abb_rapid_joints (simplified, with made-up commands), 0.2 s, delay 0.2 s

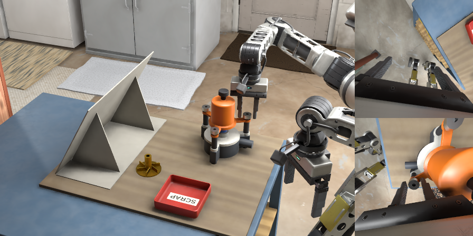R joints 121 73 -105 126 -74 96 -9, 334 -285 140, 0 0 -100, 88 -47 0, 36. L joints 128 44 -108 96 117 -97 49, 434 213 233, 0 0 -100, 0 -100 0, 110. Torso joints 349. Base. Camera 949 947 963, -25 -81 -52, -95 30 -1
T_ROB_R: MoveAbsJ [120.6,72.5,-105.4,125.5,-74.5,96.0,-9.4], v10, fine, tool0;
T_ROB_R: g_MoveTo 35.9;
T_ROB_L: MoveAbsJ [128.2,44.0,-108.2,95.5,117.5,-96.8,48.9], v10, fine, tool0;
T_ROB_L: g_MoveTo 110.0;
Set_torso [349.2];
Set_base [0.0,0.0,0.0];

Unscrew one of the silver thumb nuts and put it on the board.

T_ROB_R: MoveAbsJ [123.2,72.1,-108.5,125.4,-74.2,95.4,39.1], v80, fine, tool0;
Set_base [-0.3,0.0,0.0];
